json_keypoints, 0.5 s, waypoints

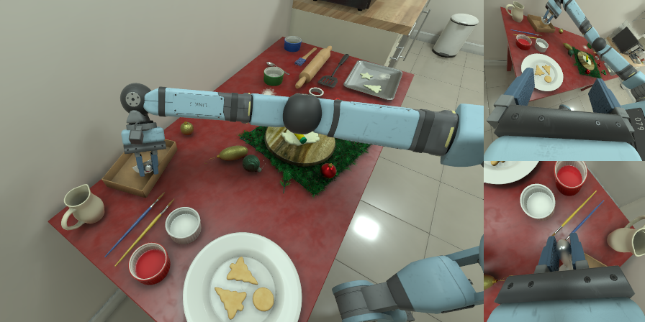R 786 -505 148, 5 61 -79, 96 18 20, 22. L 564 47 341, 16 -95 -27, -89 -26 38, 94. Camera 629 -70 657, -12 -63 -77, -98 19 0
{"right": {"points": [779.5, -577.6, 243.1, 765.5, -508.5, 143.8, 805.7, -500.9, 152.1]}, "left": {"points": [545.0, 161.3, 373.6, 513.5, 32.7, 362.8, 614.6, 62.1, 319.2]}}

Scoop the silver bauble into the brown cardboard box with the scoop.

{"right": {"points": [782.6, -585.4, 252.5, 774.8, -504.5, 163.8, 794.5, -501.2, 167.3]}, "left": {"points": [544.9, 161.5, 373.7, 513.4, 32.9, 362.9, 614.5, 62.3, 319.2]}}
